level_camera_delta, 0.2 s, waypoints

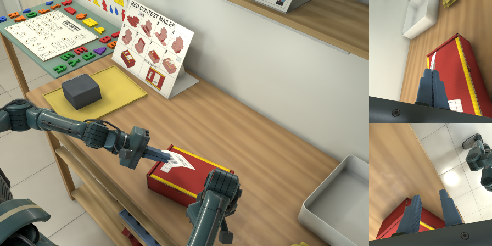R 51 825 482, -14 98 11, -88 -7 -47, 30. L -56 798 692, 89 46 2, -44 84 -31, 0. Base. Camera 997, 0 69 72, 100 0 0

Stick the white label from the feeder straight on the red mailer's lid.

R500500500500501500500 L499499500500501499501 B492465530
